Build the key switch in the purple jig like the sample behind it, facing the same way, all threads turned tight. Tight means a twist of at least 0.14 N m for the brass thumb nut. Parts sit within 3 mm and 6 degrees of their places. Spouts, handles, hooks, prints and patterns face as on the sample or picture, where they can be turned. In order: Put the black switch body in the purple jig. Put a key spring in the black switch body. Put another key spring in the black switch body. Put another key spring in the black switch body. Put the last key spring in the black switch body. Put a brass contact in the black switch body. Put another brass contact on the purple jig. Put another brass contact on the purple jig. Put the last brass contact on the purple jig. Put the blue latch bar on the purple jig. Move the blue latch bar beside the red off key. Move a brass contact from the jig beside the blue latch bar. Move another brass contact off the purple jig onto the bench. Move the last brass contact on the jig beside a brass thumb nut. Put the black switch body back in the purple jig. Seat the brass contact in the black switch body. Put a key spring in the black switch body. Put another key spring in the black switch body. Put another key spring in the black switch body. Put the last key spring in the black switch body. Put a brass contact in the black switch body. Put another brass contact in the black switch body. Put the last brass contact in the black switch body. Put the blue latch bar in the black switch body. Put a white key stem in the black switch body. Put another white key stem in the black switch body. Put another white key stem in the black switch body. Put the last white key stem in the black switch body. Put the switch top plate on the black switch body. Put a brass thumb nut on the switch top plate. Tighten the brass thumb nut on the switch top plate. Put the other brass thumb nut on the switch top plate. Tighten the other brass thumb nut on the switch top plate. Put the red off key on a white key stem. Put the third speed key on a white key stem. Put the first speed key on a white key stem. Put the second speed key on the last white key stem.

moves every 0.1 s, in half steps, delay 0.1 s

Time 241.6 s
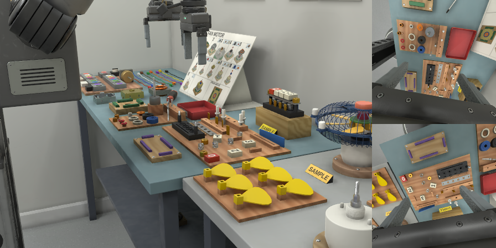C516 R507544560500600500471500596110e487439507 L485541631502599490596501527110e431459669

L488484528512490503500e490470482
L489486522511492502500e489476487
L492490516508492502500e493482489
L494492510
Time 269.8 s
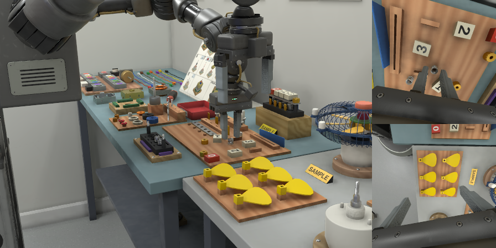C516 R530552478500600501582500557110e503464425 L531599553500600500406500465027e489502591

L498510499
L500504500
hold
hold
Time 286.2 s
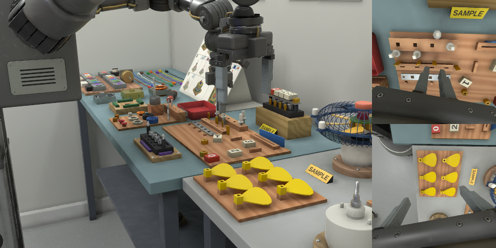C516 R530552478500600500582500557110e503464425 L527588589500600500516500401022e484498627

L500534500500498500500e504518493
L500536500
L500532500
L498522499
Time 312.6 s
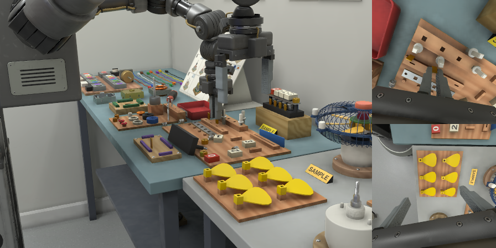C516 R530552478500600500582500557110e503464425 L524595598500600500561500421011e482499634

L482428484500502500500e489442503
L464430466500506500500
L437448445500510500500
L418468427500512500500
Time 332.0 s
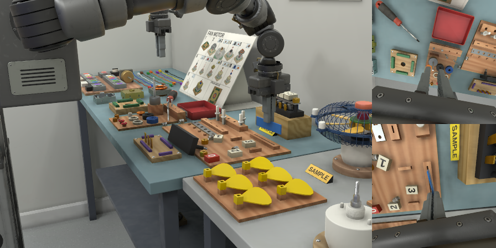C516 R556586553500600501589499546002e520495506 L479552645500600500536500407017e428467675

R389470498499506502500
R377480498499506502500
R374484498500506500500
R374486498
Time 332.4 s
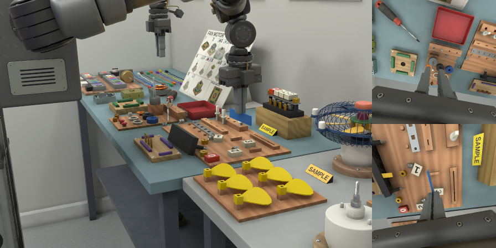C516 R534580552500600500590499543002e522487497 L479551645500600500536500407017e428467675

R372488499499504502500
R373488497499506502500
R376490497499506502500
R374496498501506503500
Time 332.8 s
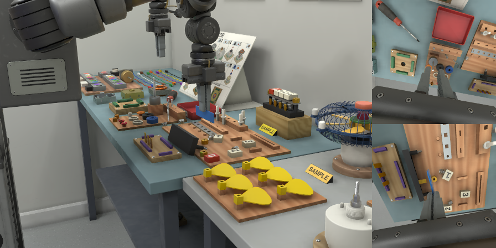C516 R510577552501600500592499540002e521484496 L479551645500600500536500407017e428467675

R382504498501506503500
R398516499
R417530498499504502500e485518552
R446546500
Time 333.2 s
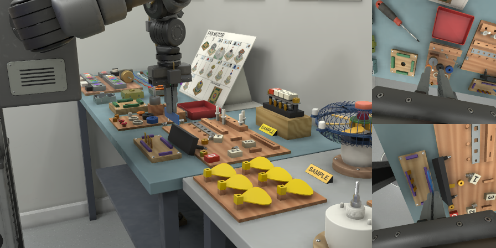C516 R487579552500600501593499537002e519485504 L479551645500600500536500407017e428467675

R472554499
R491546499
R498532499
R500516500
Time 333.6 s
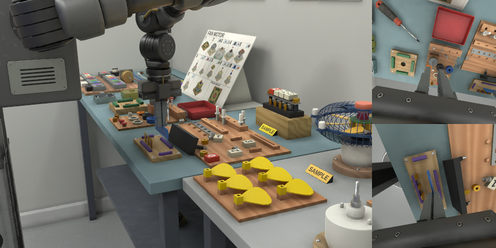C516 R482588551500600500593500536002e518492510 L479552645500600500536500407017e428467675

hold
hold
hold
hold
R501504498
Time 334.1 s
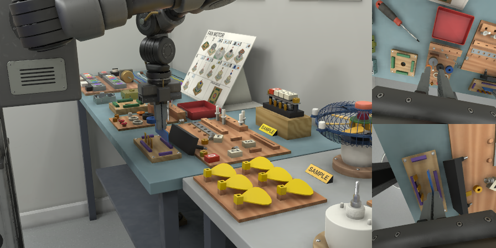C516 R482589552500600500593500536002e518494510 L479552645500600500536500407017e428467675

R501508498
R501512498
R500512500
R500512500
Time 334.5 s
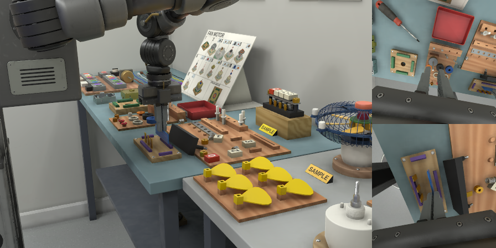C516 R482591551500600500593500536002e518495511 L479551645500600500536500407017e428467675

R500510500
hold
hold
hold
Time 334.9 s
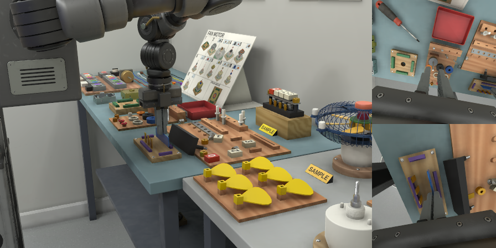C516 R482593551500600500593500536002e519497511 L479552645500600500536500407017e428467675

R498500499498500499510
R498500499498500499507
R500500500500500500500
hold
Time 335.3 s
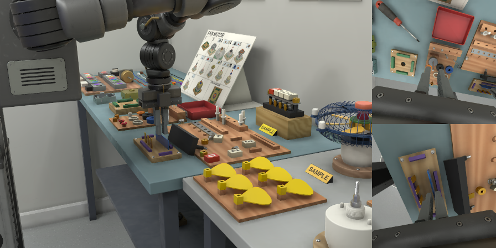C516 R482593551500600500593500536008e518497511 L479551645500600500536500407017e428467675

hold
hold
R500502500
R500506500
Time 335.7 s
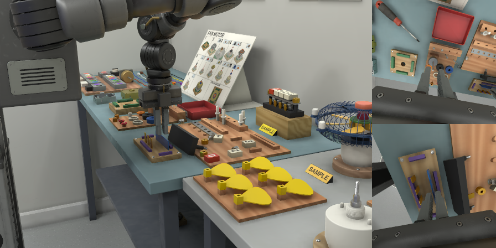C516 R482593551500600500593500536008e518497511 L479551645500600500536500407017e428467675

R498510499
R498512499
R500510500
R500508500
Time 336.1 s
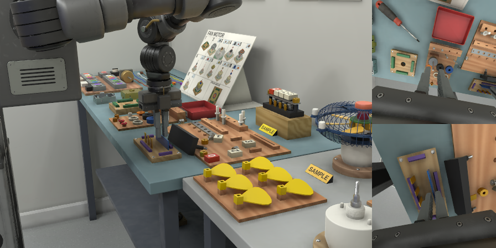C516 R482595551500600500593500536008e519498511 L479552645500600500536500407017e428467675

hold
R500502500
hold
R500500500500500500492
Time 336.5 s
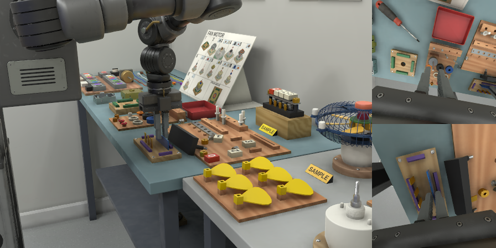C516 R482596551500600500593500536008e519499512 L479551645500600500536500407017e428467675

hold
hold
hold
hold
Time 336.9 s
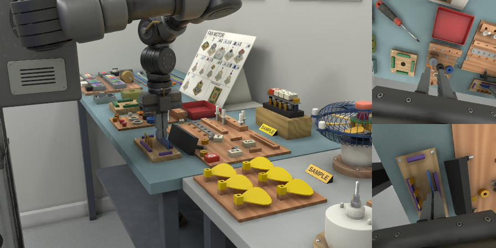C516 R482596551500600500593500536002e519499512 L479551645500600500536500407017e428467675

hold
R498494499
R498482499
R500458500
R501436498500502500500
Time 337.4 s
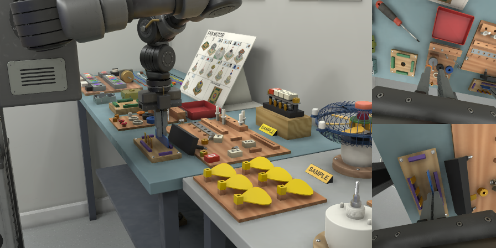C516 R482594551500600500593500536002e518498511 L479552645500600500536500407017e428467675

R503418490500510500500
R508414479500524500500
R516434454500552500500e507442443
R527462430500580500500e516464423
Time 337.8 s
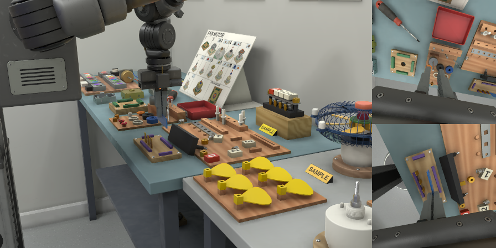C516 R483578549500600500597500525002e518486507 L479552645500600500536500407017e428467675

R533494408500600500500e526492408
R538516399500612500500e528514400
R537528396500616500500e526524396
R536532398500616500500e521528393
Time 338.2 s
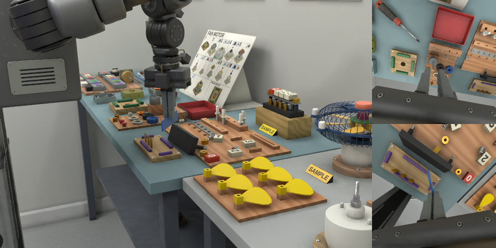C516 R490577531501600501590500456002e523483489 L479552645500600500536500407017e428467675

R532538409500604500500e514532403
R525544424500588500500
R517554452500556500500
R510558476498528499500
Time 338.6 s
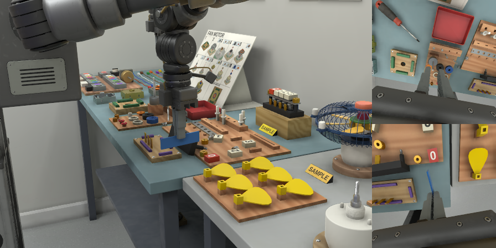C516 R496586513500600501543500410002e526490469 L479551645500600500536500407017e428467675

R503550490498510499500
R501534498
R499518502
R500506500500500500500
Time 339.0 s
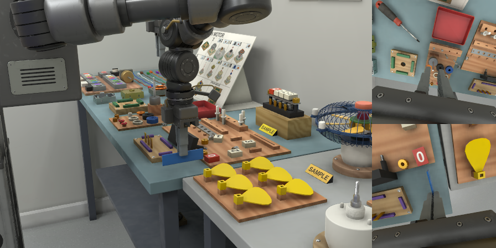C516 R497595511501600500536499407002e527499467 L479552645500600500536500407017e428467675

hold
R500498500
hold
hold
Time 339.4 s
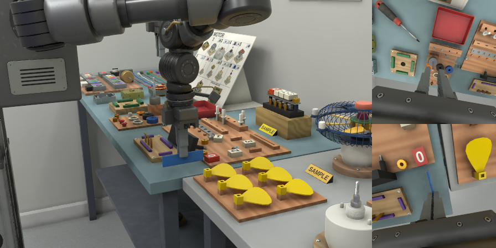C516 R497595511501600500536499407002e527500467 L479551645500600500536500407017e428467675

R497502501
R497508501
R498512499
R500512500
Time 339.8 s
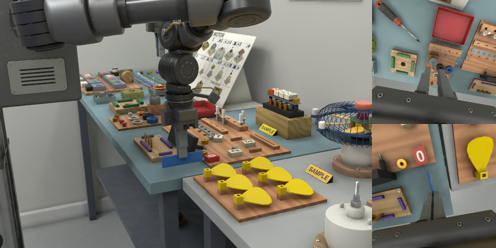C516 R496596512501600500536499407002e527501467 L479551645500600500536500407017e428467675

R500512500
R500512500
R500510500
R498508499
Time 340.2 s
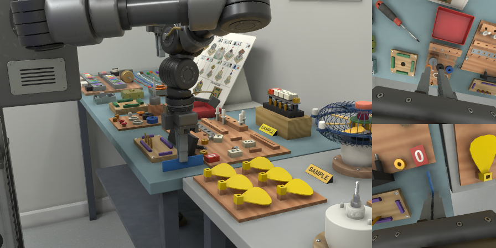C516 R496599512501600500536499407002e528503468 L479551645500600500536500407017e428467675

hold
R500502500
hold
hold
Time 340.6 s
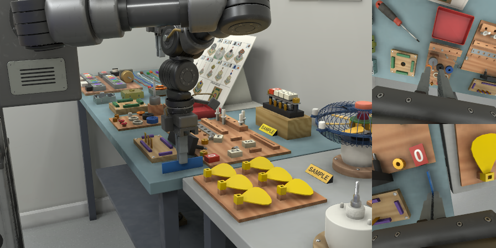C516 R496599512500600500536499407002e528504468 L479551645500600500536500407017e428467675

R500500500500500500510
R500500500500500500507
hold
hold
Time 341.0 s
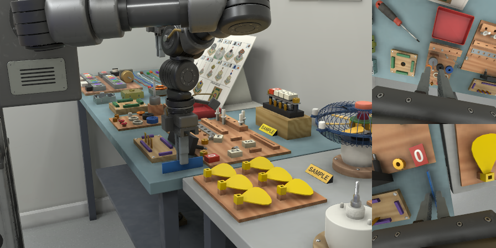C516 R496599512500600500536499407008e528504468 L479552645500600500536500407017e428467675

hold
hold
R500494500
R499484502
R495466509
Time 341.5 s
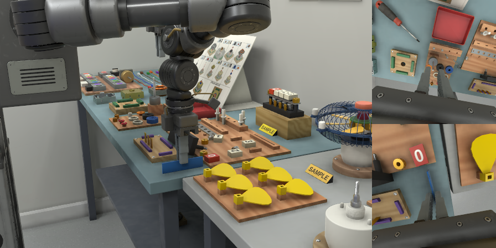C516 R496599512500600500536499407008e528504468 L479552645500600500536500407017e428467675

R485450521500500500510
R466444547e494444564
R449450572e488446600 L499500502
R437462592e480458628
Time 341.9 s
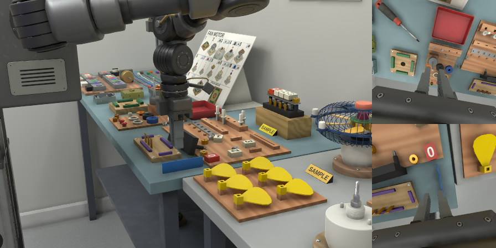C516 R492589518500600500536500407018e527496474 L479551645500600500536500407017e428467675

R430472603e470470638
R433486598e463484630
R440500587
R457508563
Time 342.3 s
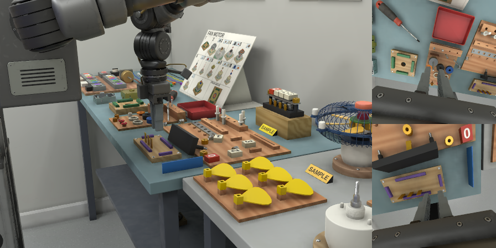C516 R479585538501600499536499407018e521489500 L479552645500600500536500407017e428467675

R473512537
R488508516
hold
hold
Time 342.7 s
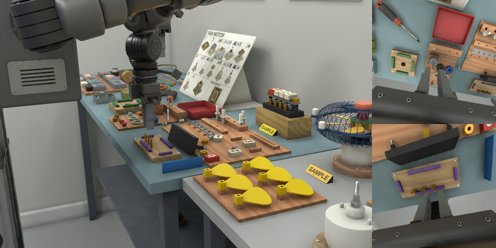C516 R474586545500600499536499407018e517491512 L479552645500600500536500407017e428467675

hold
hold
R500508500
R500518500500498500500
R500528500
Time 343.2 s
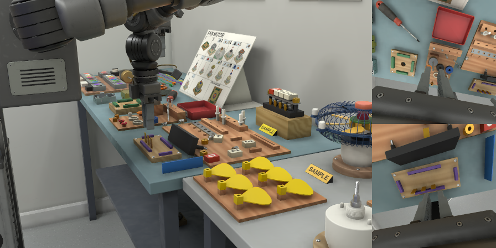C516 R474587545500600500536499407018e517492512 L479551645500600500536500407017e428467675

R500534500
R500536500502500501500
R500532500
R501522498
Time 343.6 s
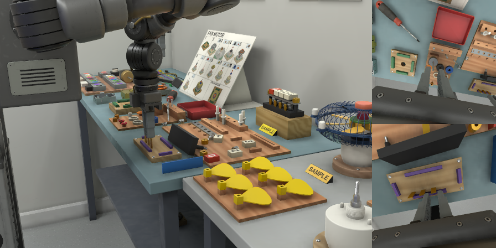C516 R474593545500600500537500407018e518498513 L479552645500600500536500407017e428467675

R500512500
hold
hold
hold
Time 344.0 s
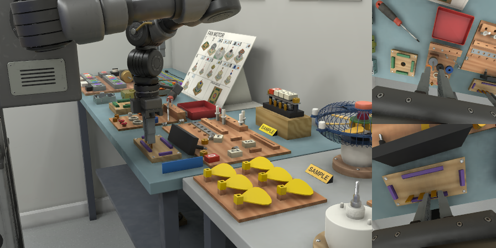C516 R474596545500600500537500407018e518501513 L479551645500600500536500407017e428467675

R499500497500500500482
hold
hold
hold
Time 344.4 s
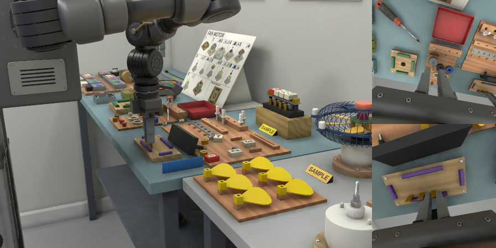C516 R474596545500600500537500407011e518501513 L479551645500600500536500407017e428467675

hold
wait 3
R500494500
R500484500
R500464500
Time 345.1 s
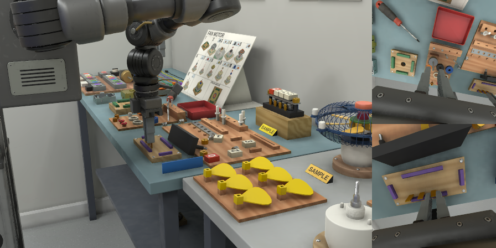C516 R474596545500600500537500407011e518501513 L479552645500600500536500407017e428467675

R502446497
R511436481
R523440462
R539464437
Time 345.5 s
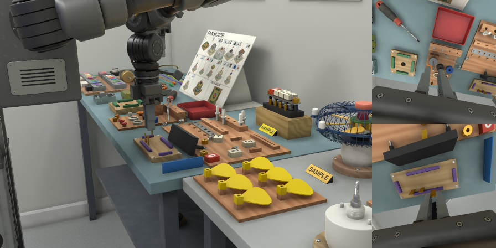C516 R475585542500600500537500407011e518492510 L479552645500600500536500407017e428467675

R551492416e528488400
R552520410499502502500
R548536421
R532550447
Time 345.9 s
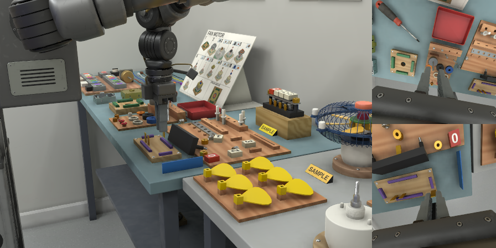C516 R485585527499600500536501407011e524489491 L479551645500600500536500407017e428467675

R517554473
R505544491
R501530498
R500516500
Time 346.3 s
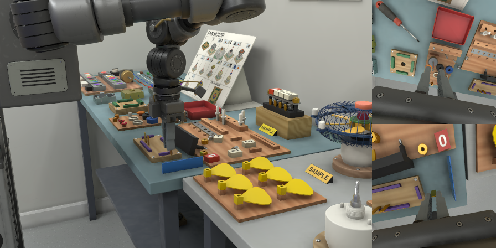C516 R488594521499600500536500407011e527499482 L479552645500600500536500407017e428467675

hold
hold
hold
hold
R500502500
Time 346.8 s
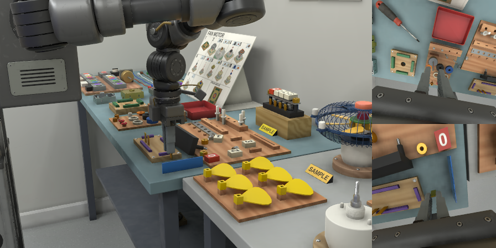C516 R488596521499600500536500407011e527501482 L479551645500600500536500407017e428467675

R500508500
R500512500
R500512500
R500512500
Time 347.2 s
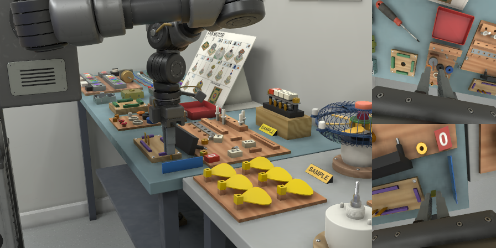C516 R488597521499600500536500407011e527503482 L479551645500600500536500407017e428467675

R498514499
R498512499
R500508500
R500504500
